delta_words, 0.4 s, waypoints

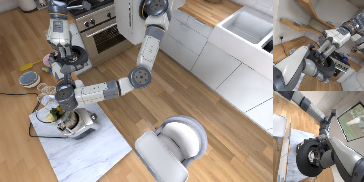R -282 430 435, -13 99 -4, 10 -3 -99, 29, tips 14 23 124, 23 68 126, 6 66 125, -10 43 55, -22 42 51. L -273 453 423, 24 36 90, 93 17 -32, 96, tips 21 12 123, 21 -130 107, 3 -122 117, -18 -114 115, -31 -125 83. Camera 1825, 1 86 51, 100 -1 0

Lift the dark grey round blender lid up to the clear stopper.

R down 4 close 15t504525493i499486496m500491497r500500500l501499501 L up 1 near 1 tipaway 0t491478505i500500500m502513504r503507503l500499500
